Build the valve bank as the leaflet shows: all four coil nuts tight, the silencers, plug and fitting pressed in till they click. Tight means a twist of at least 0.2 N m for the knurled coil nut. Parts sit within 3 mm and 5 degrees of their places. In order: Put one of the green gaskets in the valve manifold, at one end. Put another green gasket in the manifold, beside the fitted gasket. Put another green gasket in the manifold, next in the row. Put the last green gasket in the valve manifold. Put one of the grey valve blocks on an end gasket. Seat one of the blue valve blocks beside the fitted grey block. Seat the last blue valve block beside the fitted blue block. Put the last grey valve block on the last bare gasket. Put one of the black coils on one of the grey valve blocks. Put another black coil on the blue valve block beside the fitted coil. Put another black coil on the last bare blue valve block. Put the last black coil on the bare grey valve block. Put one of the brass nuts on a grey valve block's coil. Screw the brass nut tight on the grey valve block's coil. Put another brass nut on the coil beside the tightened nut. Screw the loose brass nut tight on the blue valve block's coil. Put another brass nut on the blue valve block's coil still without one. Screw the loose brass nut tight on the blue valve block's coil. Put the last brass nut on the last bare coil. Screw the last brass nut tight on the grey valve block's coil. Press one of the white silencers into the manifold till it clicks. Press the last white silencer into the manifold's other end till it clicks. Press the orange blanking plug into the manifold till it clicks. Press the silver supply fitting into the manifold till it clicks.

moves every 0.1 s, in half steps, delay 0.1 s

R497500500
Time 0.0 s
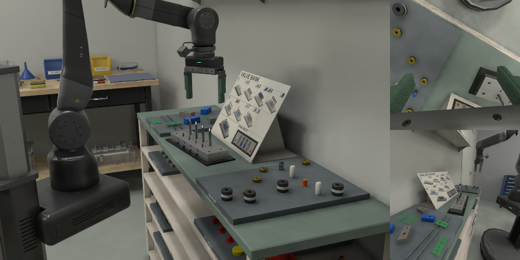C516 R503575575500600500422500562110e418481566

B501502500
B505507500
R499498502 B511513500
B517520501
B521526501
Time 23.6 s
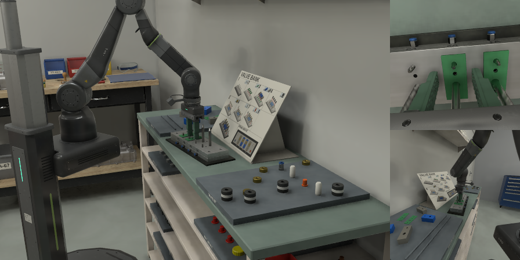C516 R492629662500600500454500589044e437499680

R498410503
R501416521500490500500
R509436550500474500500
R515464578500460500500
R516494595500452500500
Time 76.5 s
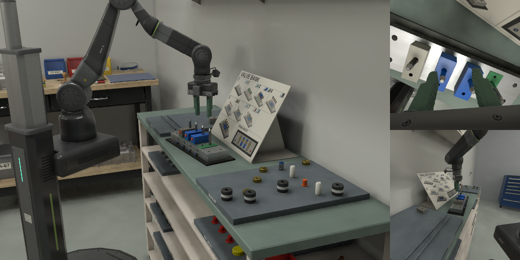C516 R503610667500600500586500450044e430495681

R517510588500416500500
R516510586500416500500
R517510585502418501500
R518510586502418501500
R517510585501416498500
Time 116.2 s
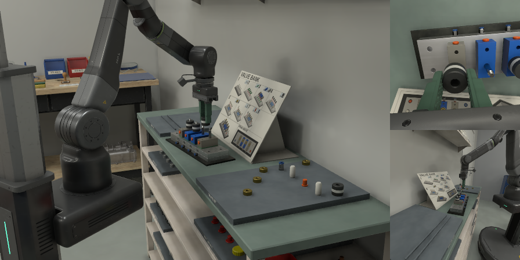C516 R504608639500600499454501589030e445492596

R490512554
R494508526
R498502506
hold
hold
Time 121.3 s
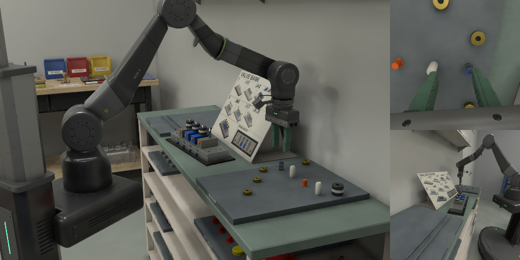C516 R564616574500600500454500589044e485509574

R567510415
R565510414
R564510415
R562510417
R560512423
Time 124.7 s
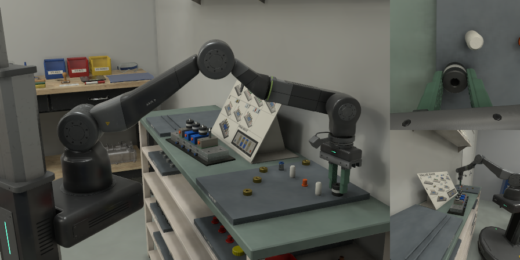C516 R594633535500600500454500589030e510541555

R473452524
R451448545
R432462561
R426470569
R425476570
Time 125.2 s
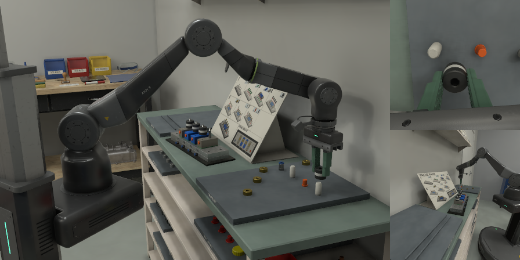C516 R583624547500600500454501589030e501526560

R424478572
R424478572
R424478572
R424478572
R424478572
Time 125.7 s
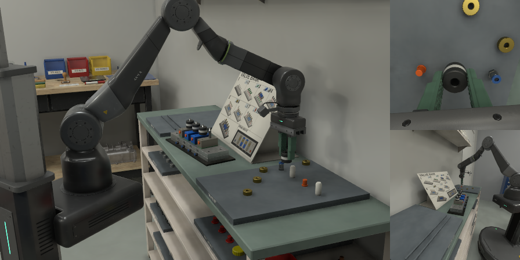C516 R562618567500600499454501589030e486509569

R424478572
R424478572
R424480572
R424480572
R425480573
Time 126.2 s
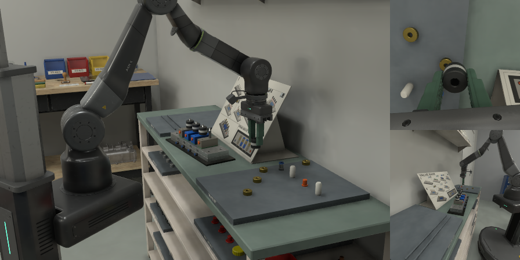C516 R541613587500600499454501589030e470498578

R428480576
R431482578
R436486582
R441490586
R445494590
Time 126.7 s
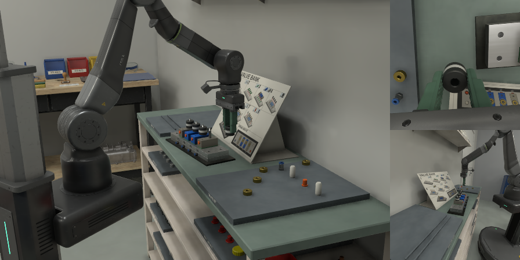C516 R523609610500600499454501589030e456492584

R450494593
R454496592
R458500587
R466508570
R477514551
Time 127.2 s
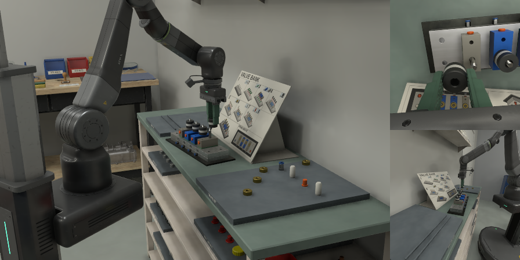C516 R510609635500600499454501589030e449493594

R489510527
R495502506
hold
hold
hold
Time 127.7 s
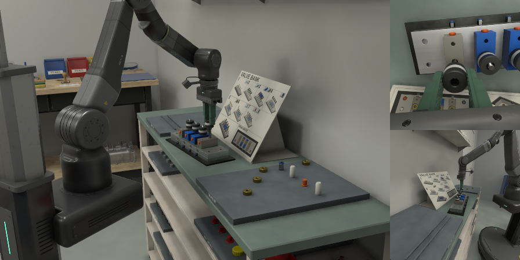C516 R508611640500600500454500589030e449494598

hold
hold
R500500497
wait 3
R498500499
R500504500
R500512500
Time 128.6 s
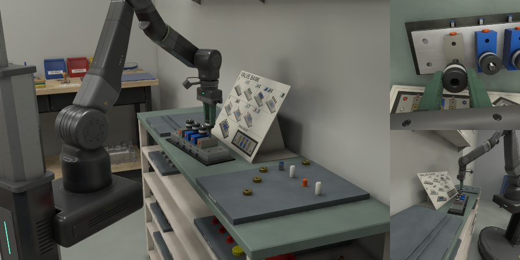C516 R508611639500600500454500589030e449494598

R498518499
R498520499
R498520499
R498524499
R498524499
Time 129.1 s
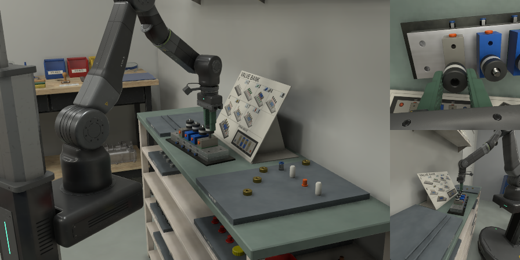C516 R508617640500600500454500589030e451496600

R498520499
R498514499
R498508499
hold
hold
R498498499
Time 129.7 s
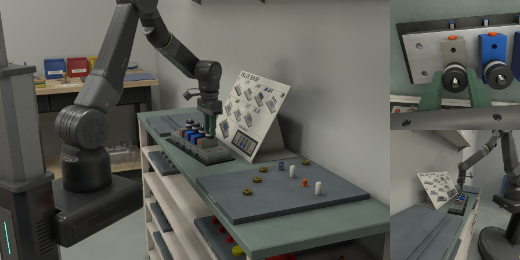C516 R508621640500600500454500589030e453498602

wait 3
R498498499500500500510
R498498499500500500509
hold
hold
R498488499
R498460499
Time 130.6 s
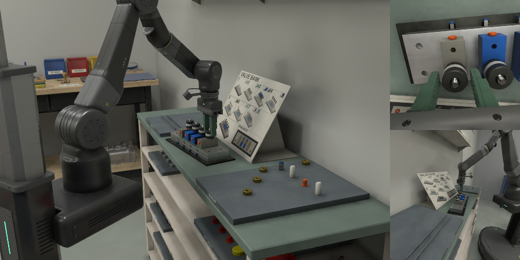C516 R508621640500600500454500589040e453498602

R507440488
R525440463
R541460440
R552492426
R557516420
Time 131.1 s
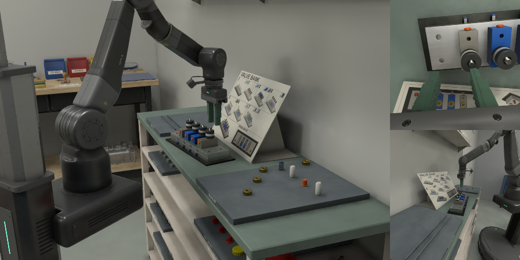C516 R513609632500600500454500589039e451493594

R558526416
R557526414
R558526416
R558526416
R557526417
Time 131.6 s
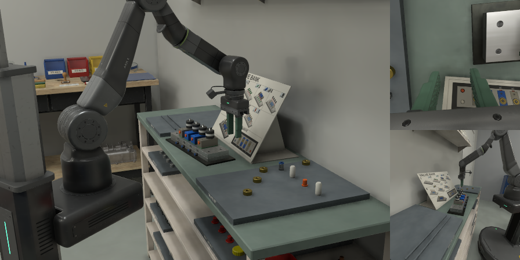C516 R530615609499600500454500589039e463497588

R556524419
R554524420500502497500
R548528428
R538528443
R525524463
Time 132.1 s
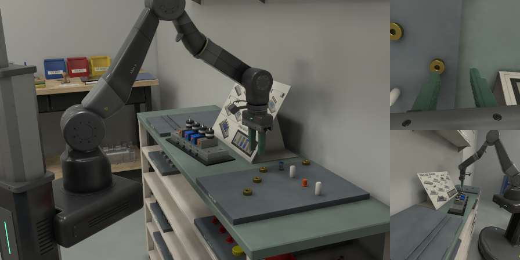C516 R546623587500600500455500589039e476503580

R508512484
hold
hold
hold
hold
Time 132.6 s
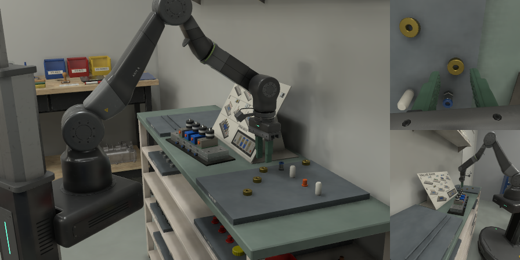C516 R549626582500600500455500589039e480506578

hold
hold
R497498500
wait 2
R497518500
R496538502
R497544500
R497534500
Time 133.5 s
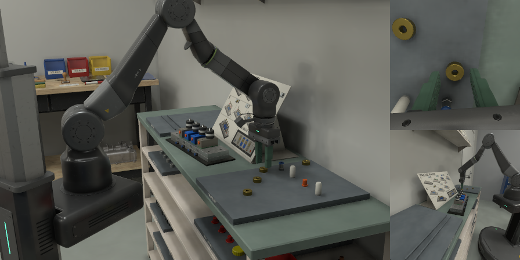C516 R549632583500600500455500589039e482508579

R497518500
hold
hold
R498498499500500500461
hold
hold
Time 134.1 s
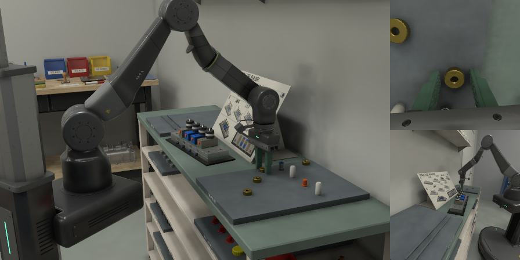C516 R549636583500600500455500589039e485510580

hold
hold
hold
R493494502500498500500
R481476513500488500500
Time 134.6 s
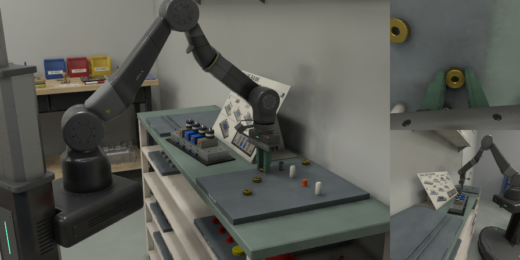C516 R549636583500600500455500589025e485510580

R466454526500476500500
R448442542500464500500
R435442555500456500500
R429446559500452500500
R430448561502450501500
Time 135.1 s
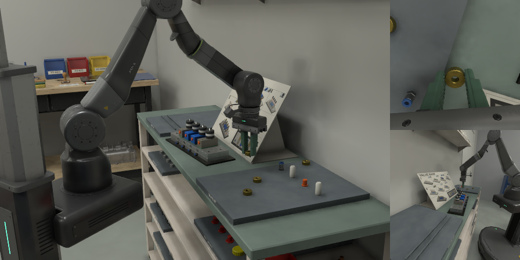C516 R537623594501600500430501571025e473501583

R432452568502448501500
R434460572500448500500
R437468578500448500500
R439474585502448501500
R445482590502448501500
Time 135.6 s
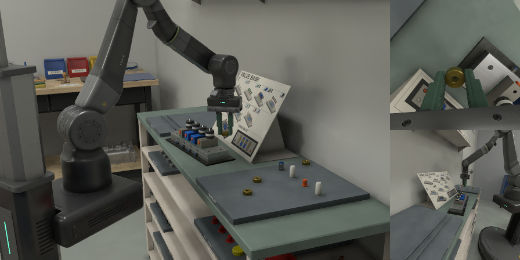C516 R519612614501600500404501528025e455493587

R448490592500450500500
R452494595500450500500
R454498594502450501500
R456500596502452501500
R456498596500452500500
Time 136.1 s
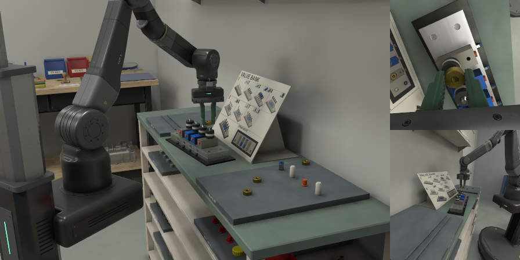C516 R505611640500600500402500479025e448493597

R456498596500450500500
R454498594502450501500
R456498593503452500500
R459502585503456500500
R466510570502464501500
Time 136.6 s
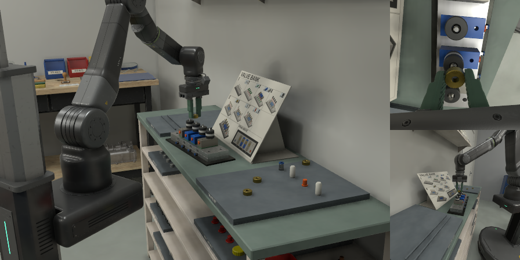C516 R493610667501600500422500437025e443498609

R477514551500472500500
R487508526
R495502506502496501500
R500498497
hold
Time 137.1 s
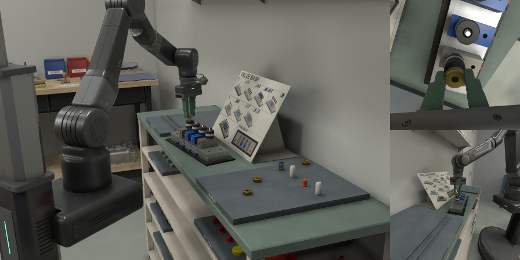C516 R489613677500600500434500424025e441502617

hold
hold
hold
R501498496
hold
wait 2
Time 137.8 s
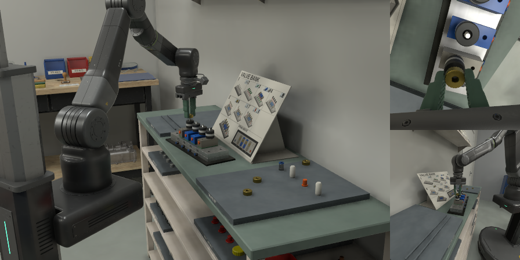C516 R489613676500600500434500425025e442502616

R498502499
R498508499
R498510499
R498510499500508500500
R498506499500548500500
R501502498500590500500
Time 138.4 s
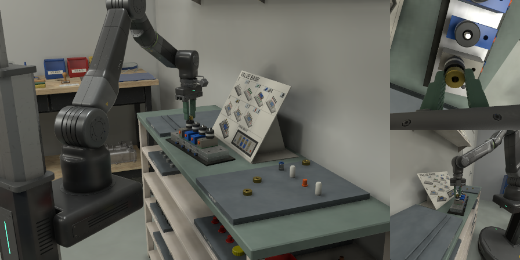C516 R489615676500600500432500426025e442502617

R500500497500606500500
R500500497501610498500
R500500497501610498500
R500500497500610500500
R500500497500610500500
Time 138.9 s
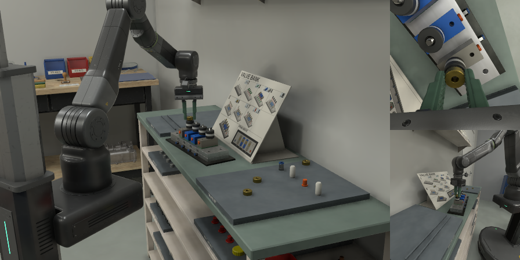C516 R489615676500600501401500514025e442502617

R500500497500610500500
R500500497500610500500
R500500497500610500500
R500500497500610500500
R500500497500612500500
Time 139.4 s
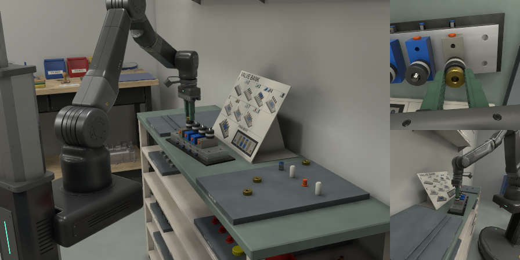C516 R489615676501600500464500593025e442502617

R500500497500612500500
R500500497500610500500
R498500499500610500500
R498500499500610500500
R498500499500610500500
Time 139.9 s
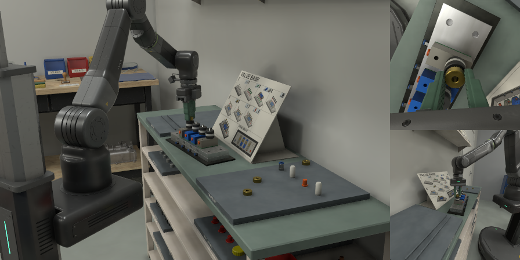C516 R489615676500600500564500576025e442503618

R498500499501610498500
R498500499501610498500
R498500499500602500500
R498500499500564500500
hold
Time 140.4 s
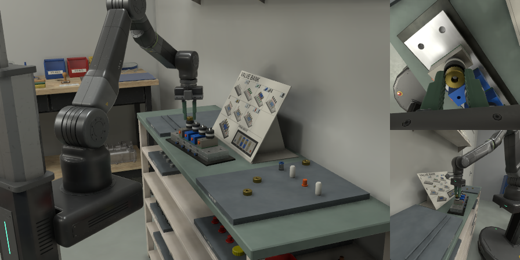C516 R489616676500600499599500484025e442503618

hold
R498500499500500500500
R498500499500500500511
hold
hold
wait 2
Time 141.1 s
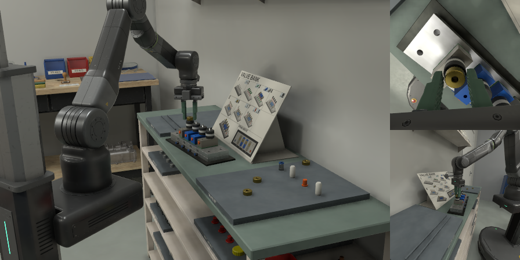C516 R489616676500600499597500474036e442503618

hold
R500498497500492500500
R500498497500454500500
R501498498500412500500
R500498500502394501500
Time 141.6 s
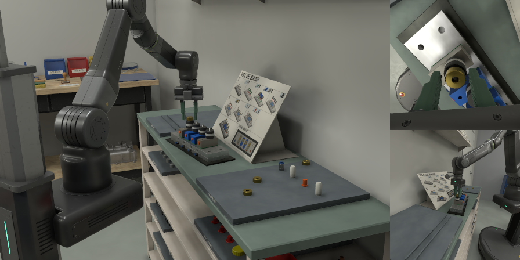C516 R489616676500600499600500499036e442503618

R498498499502392501500
R500498497500392500500
R500498497500392500500
R498500499500392500500
R500500497500392500500
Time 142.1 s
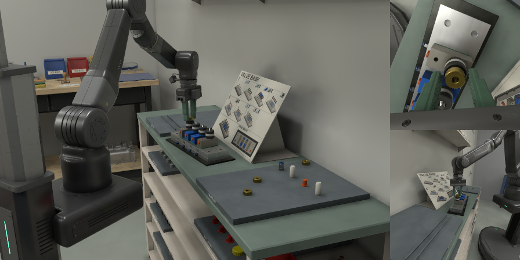C516 R489616676500600500551500586036e442503618

R500498497499392502500
R500498497499392502500
R498498499500390500500
R498498499502390501500
R498498499500392500500
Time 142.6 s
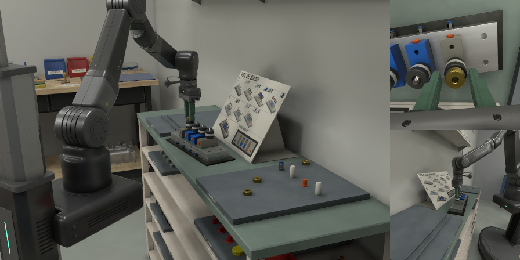C516 R489616676500600500451500587036e442503618

R501500498500392500500
R498498499500392500500
R500498497500392500500
R500498497500392500500
R500500497500392500500
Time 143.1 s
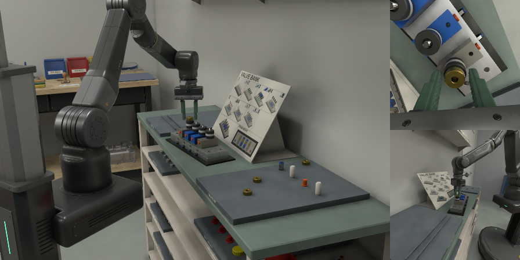C516 R489616676500600500400500501036e442503617

R498498499500392500500
R498498499500392500500
R498498499500390500500
R500498497500390500500
R501498498500392500500
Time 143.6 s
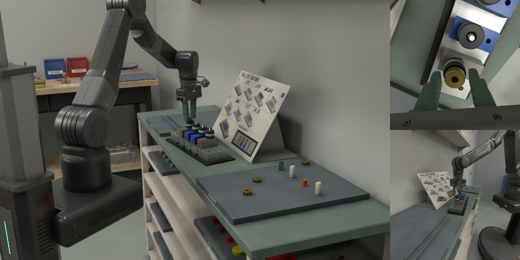C516 R489616676500600500449500414036e442503617

R500498500500392500500
R498500499500392500500
R498498499500400500500
R500498497500438500500
R500498497500478500500
